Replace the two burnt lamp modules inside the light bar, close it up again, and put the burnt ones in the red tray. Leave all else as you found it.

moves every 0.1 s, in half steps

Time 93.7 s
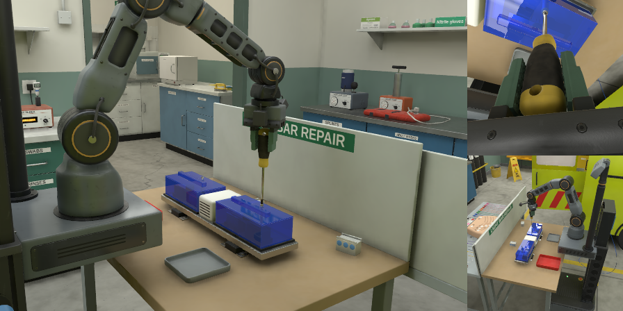C514 R521566532500600500597500474033e453476500

R500504500501380498500
R502504501500380500500
R502504501500380500500
R500504500501380498500
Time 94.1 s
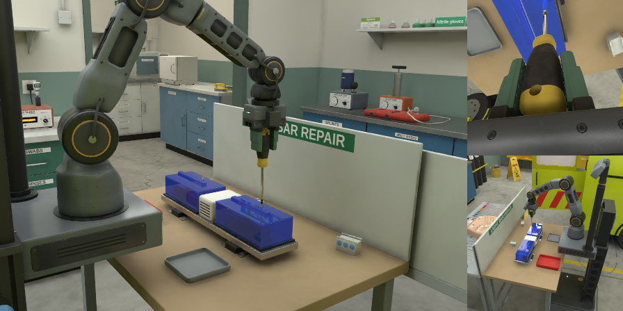C514 R521566532500600500582500557033e453476500

R500504500501380498500
R500504500500380500500
R501504503500378500500
R499504502500386500500
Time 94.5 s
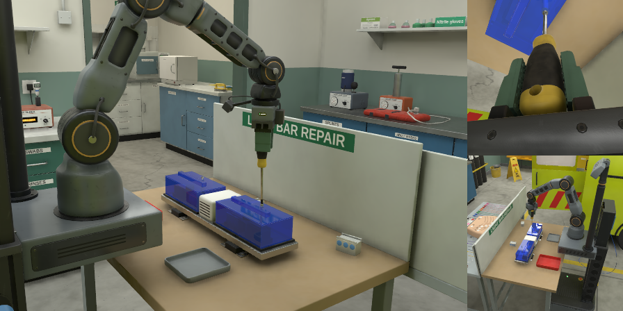C514 R521566532500600500509500600033e453476500

R500504500500428500500
R500504500500472500500
hold
hold
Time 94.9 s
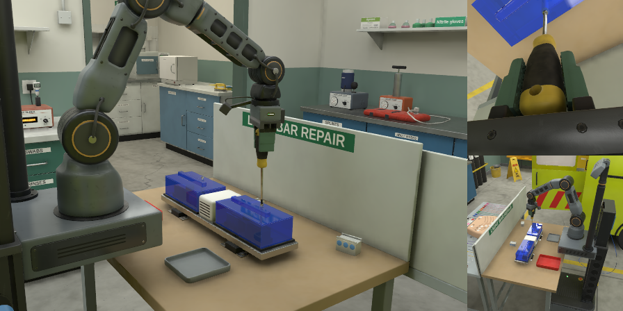C514 R521566532500600500477500597033e453476500

R500498500
R500492500500506500500
R500492500500548500500
R500496500502592501500
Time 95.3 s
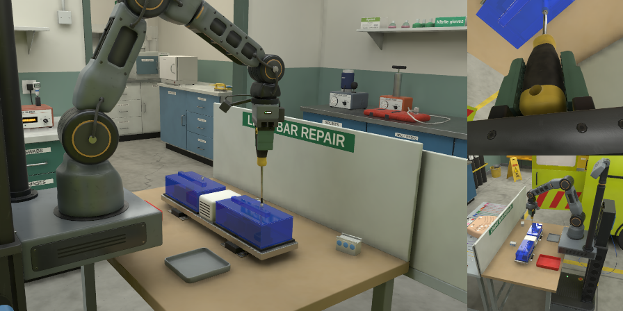C514 R521565532500600500491500600033e452476500

R500500500502614501500
R501500498500618500500
R498498499500618500500
R498500499500618500500
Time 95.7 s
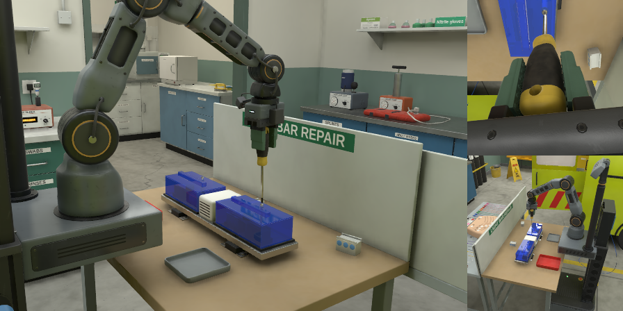C514 R521565532500600500569500572033e452476500

R500500500499618502500
R500500500499618502500
R500500500500618500500
R500500500502618501500
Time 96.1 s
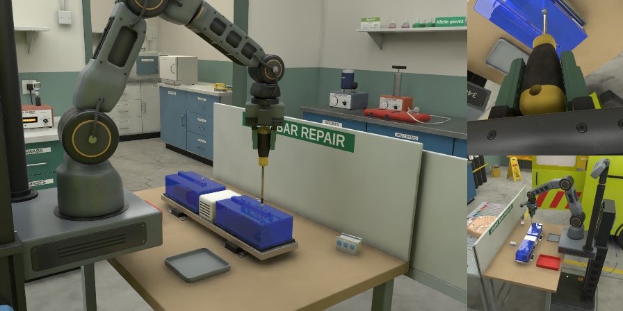C514 R521565532500600500599500483033e452476500

R500498500502618501500
R500500500500618500500
R499500502500618500500
R499500502500618500500
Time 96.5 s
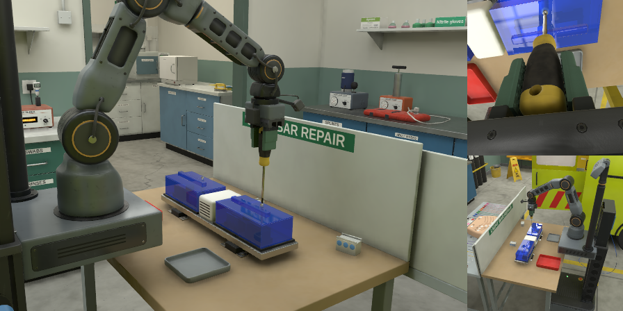C514 R521565532500600500550500414033e452476500

R500498500502618501500
R500498500502618501500
R500500500500618500500
R500500500499618502500
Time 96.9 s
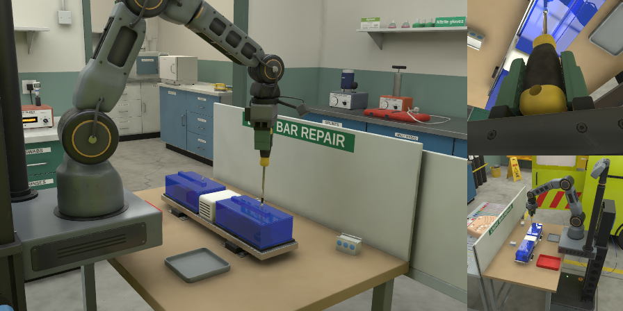C514 R521565532500600500477500403033e452476500

R500500500502618501500
R500500500500618500500
R500500500500618500500
R502500501500610500500
